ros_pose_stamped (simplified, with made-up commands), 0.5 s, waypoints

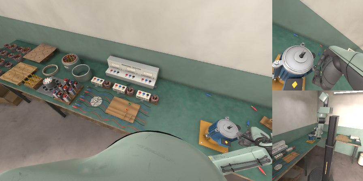R 472 -498 185, 3 -2 -100, 87 -49 4, 5, tips 22 39 129, 24 74 131, 8 52 89, -13 48 80. Base. Head 19 54. Camera 98 24 923, 55 19 -81, 33 -94 0
pose: {position: {x: 0.4721, y: -0.4981, z: 0.1852}, orientation: {x: 0.863, y: 0.504, z: 0.006, w: 0.017}}
gripper: {position: 0.0055}
thumb: {thumb_x: 0.0219, thumb_y: 0.0387, thumb_z: 0.1288}
index: {index_x: 0.0237, index_y: 0.0743, index_z: 0.1310}
middle: {middle_x: 0.0081, middle_y: 0.0523, middle_z: 0.0895}
ring: {ring_x: -0.0132, ring_y: 0.0484, ring_z: 0.0796}
base: {forward: 0.0000, left: 0.0000, turn_left: 0.000}
head: {pan: 0.336, tilt: 0.950}

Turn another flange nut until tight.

pose: {position: {x: 0.4805, y: -0.4937, z: 0.1853}, orientation: {x: 0.677, y: 0.736, z: 0.014, w: 0.017}}
gripper: {position: 0.0054}
thumb: {thumb_x: 0.0214, thumb_y: 0.0380, thumb_z: 0.1288}
index: {index_x: 0.0237, index_y: 0.0740, index_z: 0.1310}
middle: {middle_x: 0.0081, middle_y: 0.0524, middle_z: 0.0897}
ring: {ring_x: -0.0133, ring_y: 0.0487, ring_z: 0.0789}
base: {forward: 0.0002, left: 0.0000, turn_left: 0.000}
head: {pan: 0.333, tilt: 0.950}
